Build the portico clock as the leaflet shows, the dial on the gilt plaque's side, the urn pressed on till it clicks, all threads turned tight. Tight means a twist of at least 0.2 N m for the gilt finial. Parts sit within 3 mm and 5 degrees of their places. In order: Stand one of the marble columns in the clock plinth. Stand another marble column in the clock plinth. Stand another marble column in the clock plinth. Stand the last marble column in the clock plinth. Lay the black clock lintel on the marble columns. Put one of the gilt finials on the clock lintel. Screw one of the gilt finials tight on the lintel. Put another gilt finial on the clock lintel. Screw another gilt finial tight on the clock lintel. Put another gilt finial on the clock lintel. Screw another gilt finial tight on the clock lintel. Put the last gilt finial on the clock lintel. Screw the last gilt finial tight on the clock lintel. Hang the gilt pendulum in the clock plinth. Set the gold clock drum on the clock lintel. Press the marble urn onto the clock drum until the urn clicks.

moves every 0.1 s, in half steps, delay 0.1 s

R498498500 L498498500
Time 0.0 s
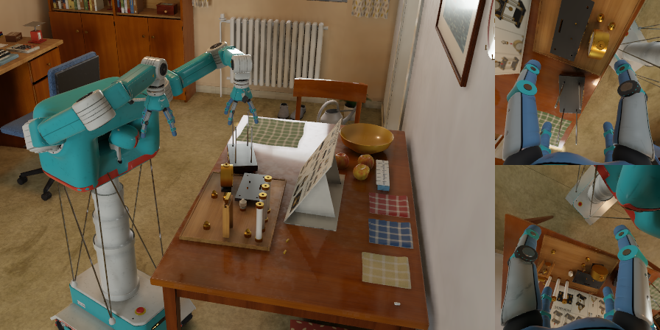C529 R429689659500600501558499582126t500427623i572500623m500572623r428500623e395646595 L500704720500600499442500419126t500573623i573500623m500427623r427500623e477663788

R498492502 L498492500
R498480502e512506500 L498480502e504496500
R498466502e516500499 L498464502e506486500
R500454500e514488499 L500454502e508478498
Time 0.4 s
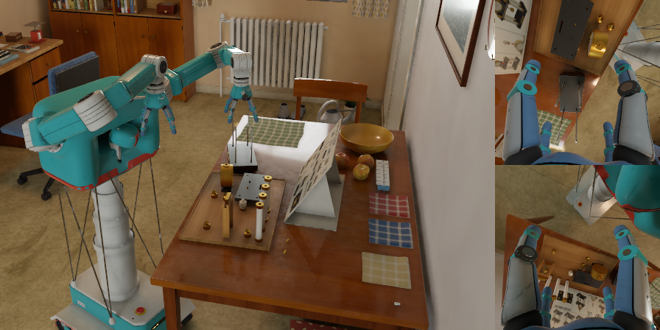C529 R429685659500600501558499582126t500427623i572500623m500572623r428500623e396646595 L500700721500600499442500419126t500573623i573500623m500427623r427500623e478662788

R498444500e510478504 L498444500e508474496
R498446502e508474504 L498446500e506472496
R498452502e506472504 L498452500e504470496
R498458500e504474502 L500456502e504472498
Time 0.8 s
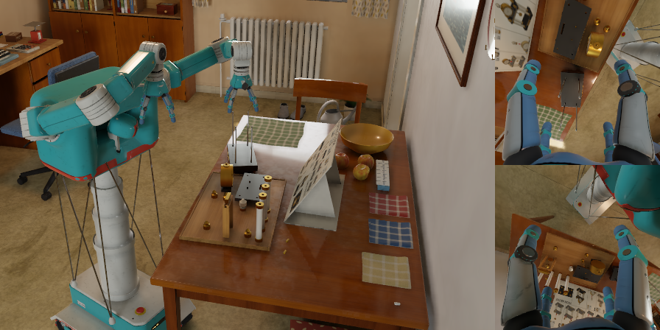C529 R429674659500600501558499581126t500427623i572500623m500572623r428500623e398641596 L500689720500600499442500419126t500573623i573500623m500427623r427500623e479655787

R498460500e504474502 L500460500e504474498
R500462500e504474502 L498462500e504474498
R500460500e506474502 L498460500e504474498
R498462502e506476502 L498462502e504474498
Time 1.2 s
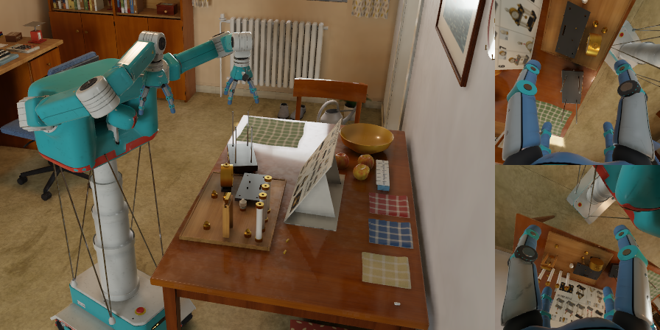C529 R429666659500600501558499581126t500427623i572500623m500572623r428500623e399635596 L500681720500600499442500419126t500573623i573500623m500427623r427500623e480650787

R498472502e508482500 L500472500e504480500
Re506496500 Le504496498
L498496500
hold
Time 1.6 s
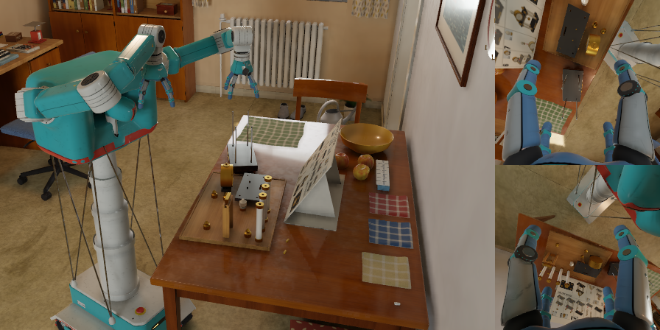C529 R429663659500600501558499581126t500427623i572500623m500572623r428500623e400633596 L500678720500600500442500419126t500573623i573500623m500427623r427500623e481648786

hold
hold
hold
B500500497
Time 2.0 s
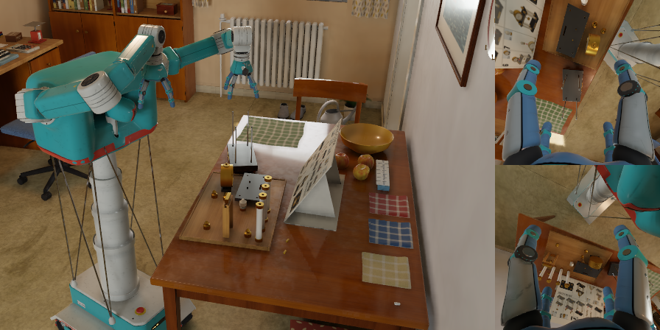C529 R429662659500600501558499582126t500427623i572500623m500572623r428500623e400633596 L500677720500600499442500419126t500573623i573500623m500427623r427500623e481648786

B501500491
B502500483
B502500476
L498496500 B503499470
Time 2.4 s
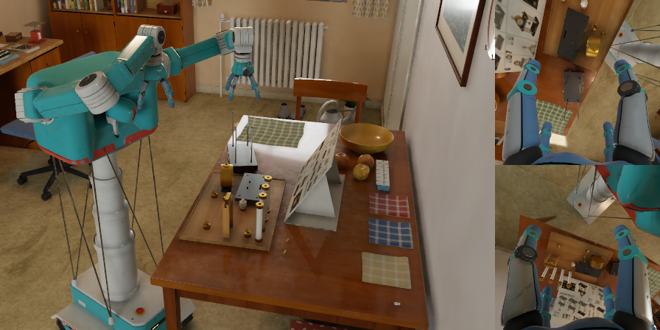C529 R428662656500600501561499579126t500427623i572500623m500572623r428500623e397633595 L502677715500600499439500421126t500573623i573500623m500427623r427500623e485648782

B504498464
R500498498 B504497460
B504496455
L498498500 B505495450
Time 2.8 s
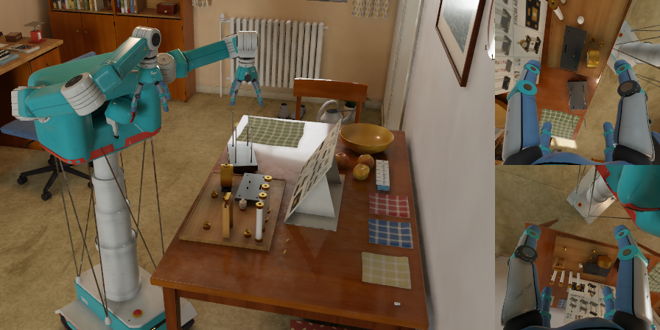C529 R425662649500600501570499571126t500427623i572500623m500572623r428500623e386633592 L506677698500600499430500429126t500573623i573500623m500427623r427500623e497648766

B506493447
B507491444
R500498498 L500498498 B507490440
B508488438
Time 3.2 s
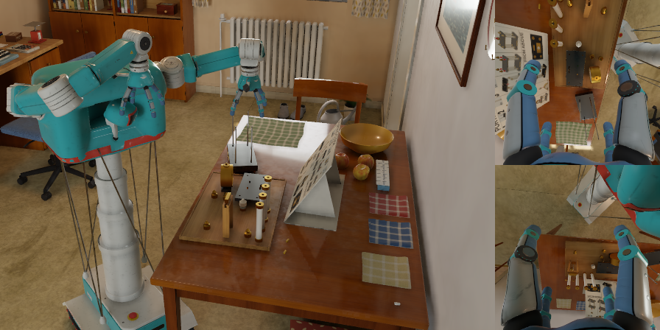C529 R419662638501600501582499557126t500427623i572500623m500572623r428500623e370633590 L507677671500600499417500443126t500573623i573500623m500427623r427500623e512648740

R498498500 B509485436
B510483433
B509482434
B509479436
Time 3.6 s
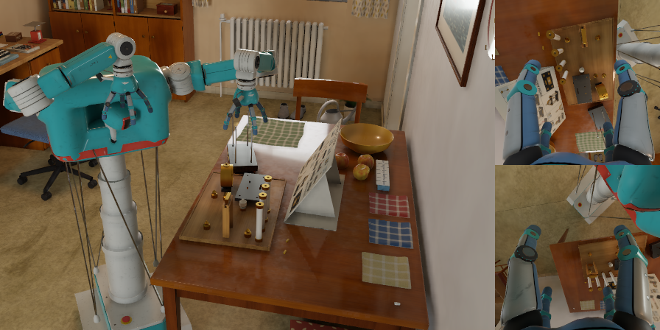C529 R408662625501600501594499535126t500427623i572500623m500572623r428500623e349633590 L502677636500600500406500465126t500573623i573500623m500427623r427500623e523648702

B509476438
B509474437
L498498498 B509472435
B509469434
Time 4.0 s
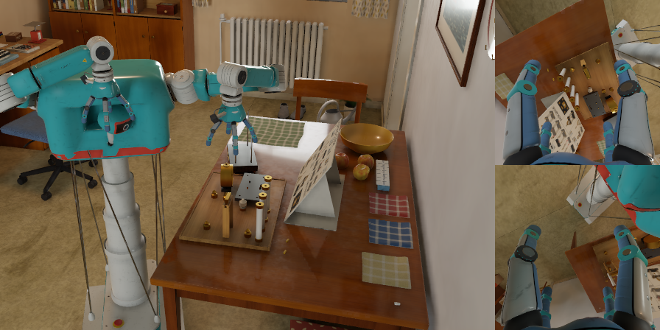C529 R395662615501600500599499511126t500427623i572500623m500572623r428500623e329633595 L489677602500600499401500489126t500573623i573500623m500427623r427500623e525648660

B509466436
R498498500 B508464437
B507461439
B507458441
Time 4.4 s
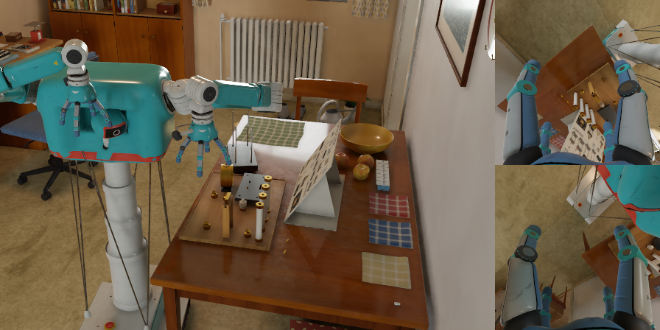C529 R380662607501600500599499486126t500427623i572500623m500572623r428500623e311633604 L467677572500600500401500514126t500573623i573500623m500427623r427500623e517648619

B507456443
B506454445
B505451448
B505448453
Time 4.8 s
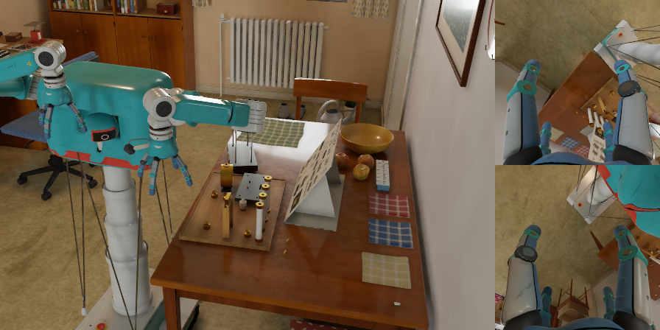C529 R365662603501600500593499464126t500427623i572500623m500572623r428500623e297633616 L442677549500600500407500536126t500573623i573500623m500427623r427500623e501648584

B506446458
B508443463
L500498502 B509442466
B510440471
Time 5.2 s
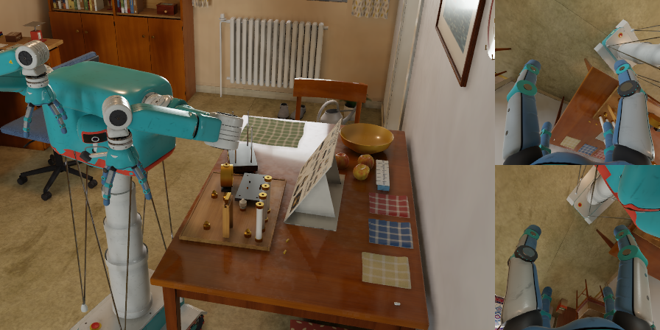C529 R353662604501600500586499448126t500427623i572500623m500572623r428500623e289633628 L420677537500600500414500552126t500573623i573500623m500427623r427500623e484648561

B511439477
B511437482
B509436488
B508435495
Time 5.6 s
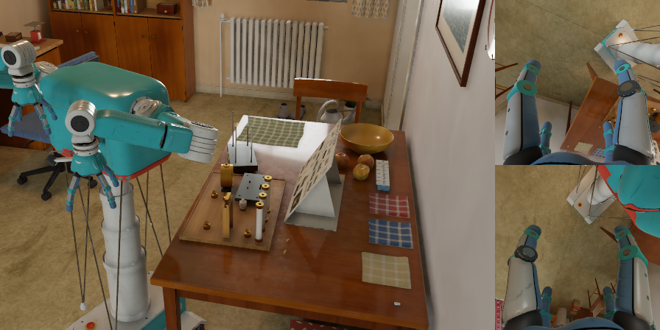C529 R344663604501600500579499439126t500427623i572500623m500572623r428500623e283633636 L402677530500600500421500562126t500573623i573500623m500427623r427500623e470648546

L504496504 B508434502
B506433508
L504496502 B504433514
B503433510
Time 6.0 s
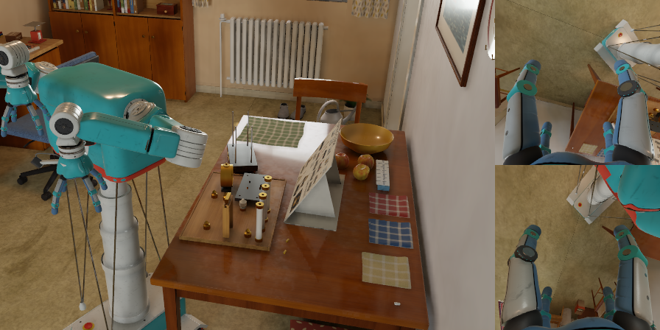C529 R344663602501600500580499440126t500427623i572500623m500572623r428500623e283633633 L404677529500600500420500560126t500573623i573500623m500427623r427500623e471648547

B502435493
B504435496
B505435513
B507435538
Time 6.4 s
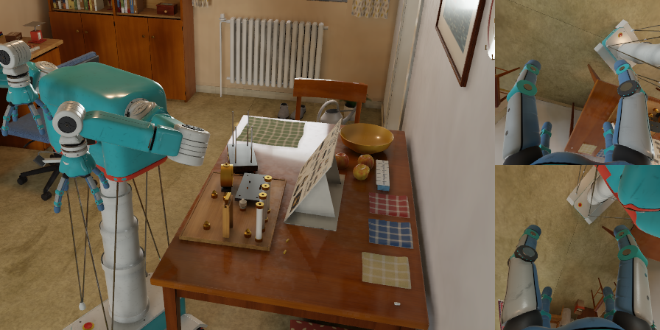C529 R341663603501600500578499438126t500427623i572500623m500572623r428500623e282633636 L399677528500600500422500562126t500573623i573500623m500427623r427500623e467648544

R512496504 L512496504 B507436547
B505438541
B506439546
B507440548
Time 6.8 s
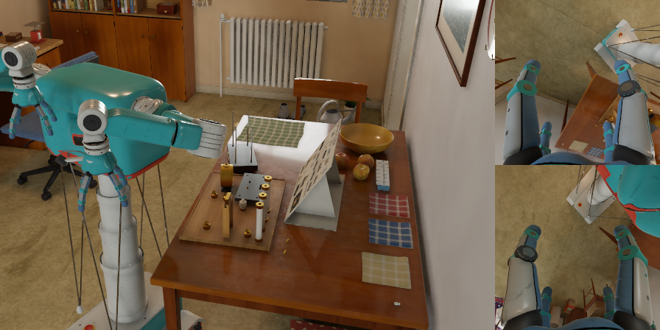C529 R349662600501600500585499447126t500427623i572500623m500572623r428500623e285633625 L415677532499600499415500553126t500573623i573500623m500427623r427500623e479648555

B509441560
L504496502 B509442569
B509444571
L504498502 B509446574
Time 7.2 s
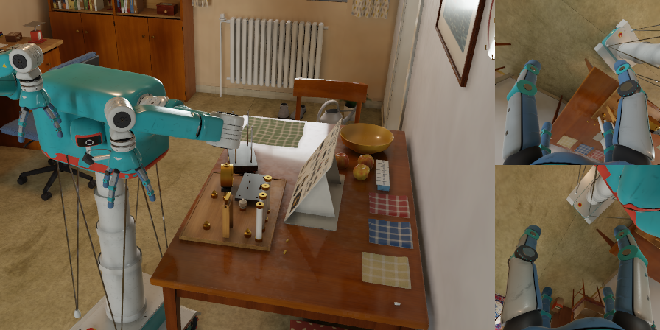C529 R357662595501600500592499462126t500427623i572500623m500572623r428500623e290633610 L434677540500600500408500538126t500573623i573500623m500427623r427500623e494648573

B510449573
R500498500 B511450579
B512452589
B513453596
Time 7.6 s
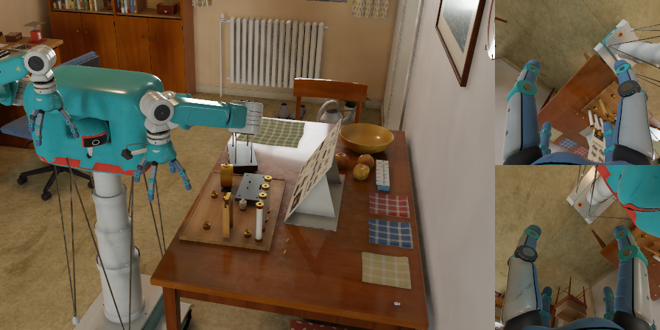C529 R368662592501600500598499480126t500427623i572500623m500572623r428500623e300633593 L454677551500600500402500520126t500573623i573500623m500427623r427500623e507647595

R502496502 B513456596
B514458606
R502498498500498500500 L502498500 B513460614
L504498502500498500500 B511463616
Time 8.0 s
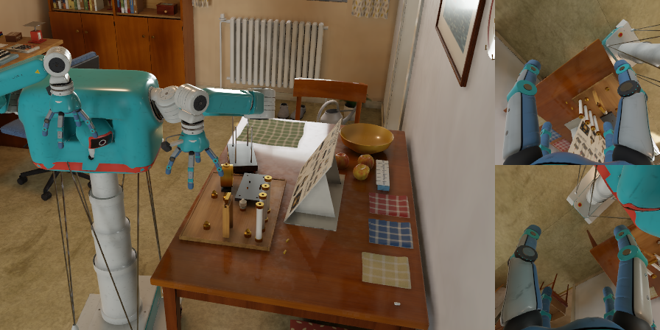C529 R382662588501600500600499502126t500427623i572500623m500572623r428500623e315633575 L474677568500600500400500499126t500573623i573500623m500427623r427500623e516647622

B509466613
B508470613
B508472616
R502498502 L502498502 B507475617
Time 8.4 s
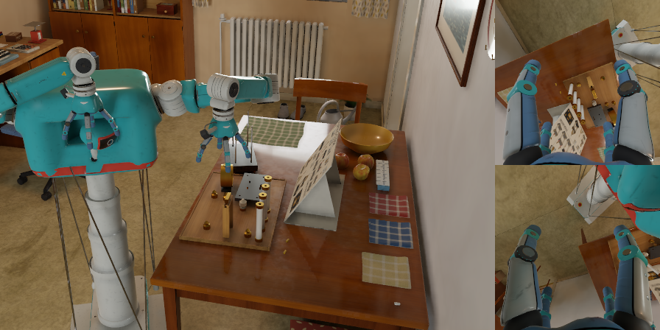C529 R397662589501600500596499527126t500427623i572500623m500572623r428500623e335633559 L492677592500600499404500473126t500573623i573500623m500427623r427500623e519647655

B507479612
B507484601
B508487598
B508489597
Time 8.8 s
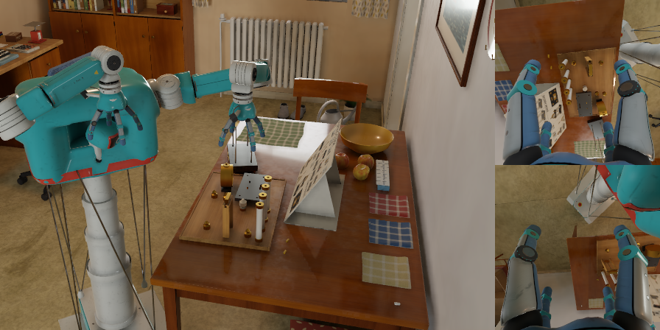C529 R413662594501600501586499552126t500427623i572500623m500572623r428500623e361633549 L503677622500600499414500448126t500573623i573500623m500427623r427500623e512647691

B509492593
B509496586
L500498498 B509498582
B510500579
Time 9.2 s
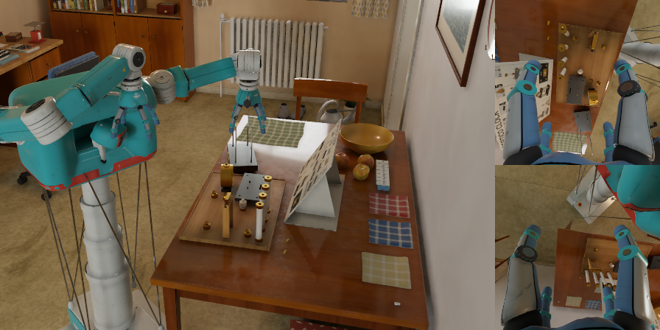C529 R425662602500600501571499571126t500427623i572500623m500572623r428500623e386633546 L506677650500600499429500430126t500573623i573500623m500427623r427500623e499647719

B510503573
B510505567
L500498500 B509507560
B508509551
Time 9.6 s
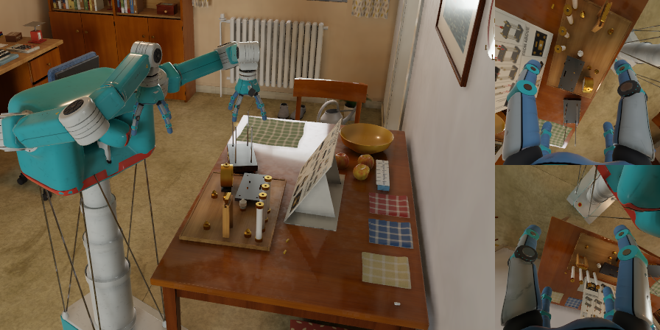C529 R435662610500600501555499583126t500427623i572500623m500572623r428500623e408633547 L505677674500600499445500417126t500573623i573500623m500427623r427500623e484647739

R498498500500502500500 L500498498500502500500 B508510544
B507512536
B505514528
B504515523
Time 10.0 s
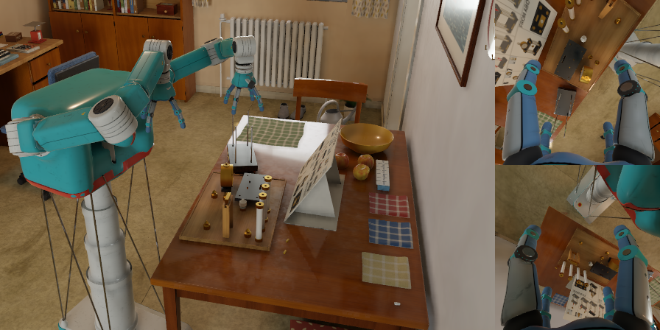C529 R442662616500600501544499590126t500427623i572500623m500572623r428500623e422633549 L502677688500600499455500410126t500573623i573500623m500427623r427500623e473648750

L498496500 B502516521
B500517513
B499518510
B498519508
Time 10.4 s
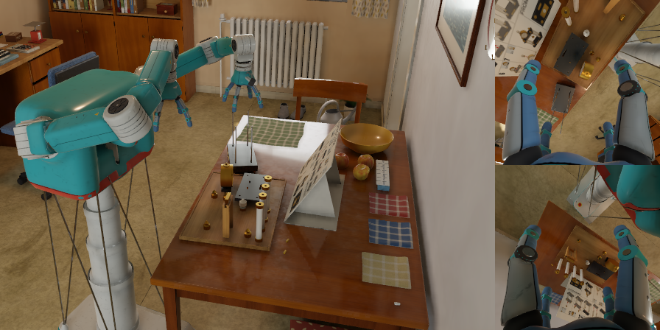C529 R445662617500600501539499592126t500427623i572500623m500572623r428500623e429633551 L501677693500600500461500408126t500573623i573500623m500427623r427500623e468648754

hold
hold
hold
R500498496 L500500498500498500500t500499500i499500500m500501500r501500500 B500500500
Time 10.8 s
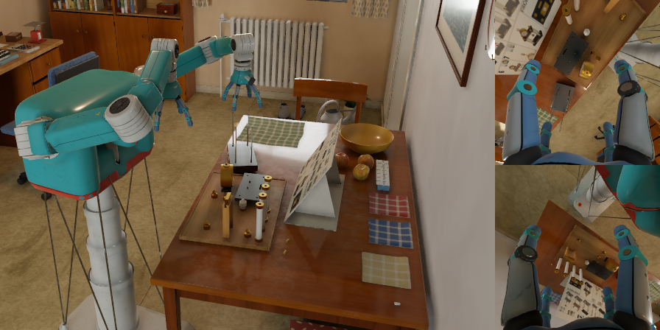C529 R444662618500600501539499592126t500427623i572500623m500572623r428500623e429633551 L501677693500600500461500408126t500573623i573500623m500427623r427500623e468648754

R499498480500496500500e489490480 L506514490500490500500t500491500i491500500m500509500r509500500
R504498456500492500500e476480459 L517534473500482500500t500488500i488500500m500512500r512500500
R501496430500486500500e462474435 L519550463500470500500t500489500i489500500m500511500r511500500
R499496412500482500500e445468420 L522564457500460500500t500492500i489500500m500511500r511500500
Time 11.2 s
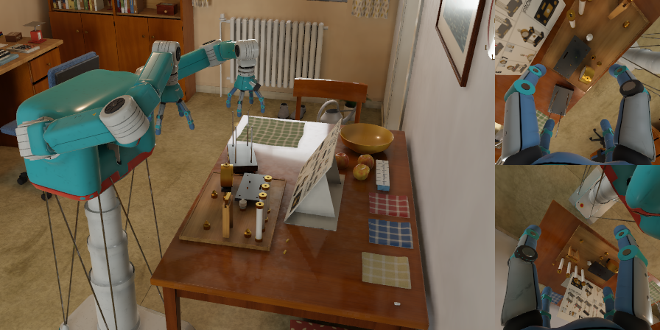C529 R446662609500600501534499594126t500427623i572500623m500572623r428500623e425630542 L505684688500600500473500404110t500562623i562500623m500438623r438500623e473651750

R502498392500480500500e433470414 L534578445500454500500t500494500i489500500m500511500r511500500
R502498382500478500500e431490413 L540584438500452500500t500495500i489500500m500511500r511500500
R494496380500478500500e427498417 L538584439500452498500t500495500i489500500m500511500r511500500
R486496380500478500500e427508423 L536584439500452498500t500494500i489500500m500511500r511500500
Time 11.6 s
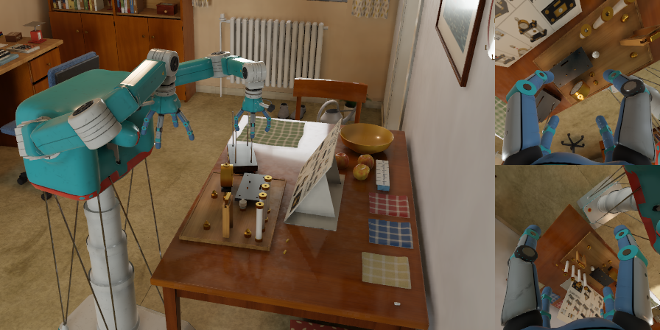C529 R447662584500600501518499598126t500427623i572500623m500572623r428500623e410626523 L513702676499600500508500400091t500555624i550500623m500450623r450500623e480661740

R480496381500476500500e425516429 L536584437500452498500t500492500i489500500m500511500r511500500
R480498381498476500500e418508437 L538582437500452498500t500492500i488500500m500512500r512500500
R476498383498476500500e414506445 L534574445500456498500t500491500i488500500m500512500r512500500
R468498385500476500500e416514451 L528562455500464498500t500492500i488500500m500512500r512500500
